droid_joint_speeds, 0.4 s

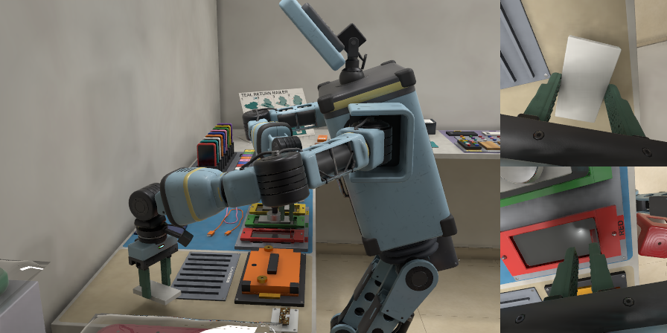R joints 100 2 -96 119 -101 88 27, 254 52 934, 0 0 -100, -100 -1 0, 15. L joints 107 59 -104 77 -87 75 -9, 529 460 910, 0 0 -100, 45 89 0, 53. Torso joints 468. Base. Camera 170 1473 1486, 13 -95 -27, -99 -13 -2

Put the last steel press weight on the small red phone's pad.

[0.11, 0.44, 0.13, -0.35, 0.18, -0.02, -0.80, 0.66, 0.21, 0.11, -0.06, 0.88, -0.10, 0.11, -0.55, 0.60, 0.000, 0.000, 0.000, 0.000]
